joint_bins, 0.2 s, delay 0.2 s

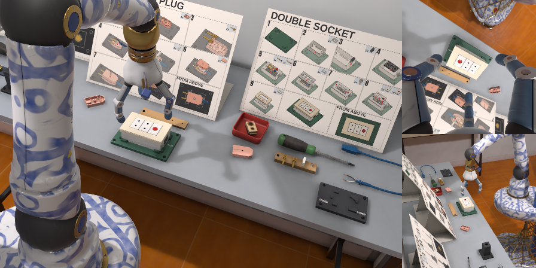R joints -33 8 -5 114 0 58 -88, 393 179 141, 1 0 -100, -45 89 -1, 110, tips 0 -63 147, 54 31 147, -55 31 147. Torso joints 463. Base. Camera -63 -413 798, 54 47 -70, 72 -69 9

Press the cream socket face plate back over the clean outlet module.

128 127 128 129 128 129 128 200 128 128 128 128 128 128 128 128 128 128 128 128 128
